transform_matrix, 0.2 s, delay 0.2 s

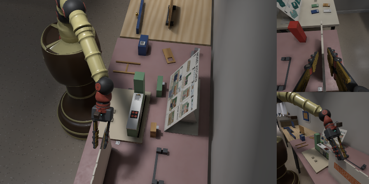R 279 -858 254, -12 -62 -77, -98 20 0, 30. Base. Camera 474 -1525 1511, -1 61 -79, 100 -2 -2
matrix: -0.154 -0.980 -0.124 0.279 -0.760 0.197 -0.620 -0.858 0.632 -0.001 -0.775 0.254; gripper: 0.030
base: 0.000 0.000 0.000

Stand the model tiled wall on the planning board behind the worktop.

matrix: -0.156 -0.980 -0.122 0.274 -0.758 0.198 -0.622 -0.885 0.633 -0.004 -0.774 0.217
